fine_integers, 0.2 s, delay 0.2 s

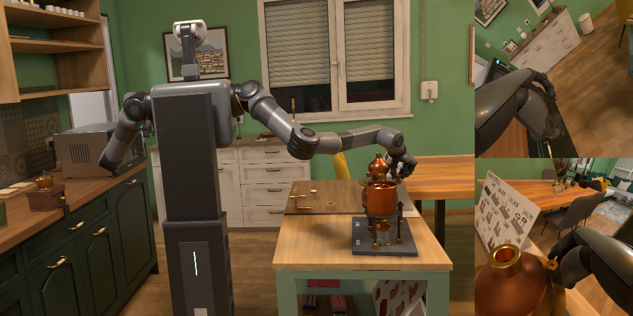R 176 -755 1009, 38 19 -91, 45 -89 0, 18, tips 17 30 124, 25 65 125, 6 64 124, -13 41 58. L 521 352 1167, 0 0 -100, -100 9 0, 17, tips 17 -23 108, 26 -69 109, 6 -44 75, -13 -40 67. Base. Camera -1575 -388 1464, 97 14 -20, 13 -99 -8
17557,-75522,100870,-28972,-6899,-6412,1837,1668,2969,12355,2517,6529,12457,560,6385,12378,-1338,4122,5809,52085,35175,116743,21227,-23152,-39,1677,1735,-2331,10814,2600,-6916,10870,560,-4399,7471,-1312,-4037,6650,0,0,0

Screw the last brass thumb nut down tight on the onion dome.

17815,-75664,100804,-28032,-9714,-5663,2167,1661,2839,12361,2519,6749,12467,560,6603,12418,-1332,4068,5945,52109,35159,116748,21203,-23180,-46,1681,1745,-2260,10812,2599,-6871,10864,560,-4400,7482,-1328,-4025,6598,3,-1,2
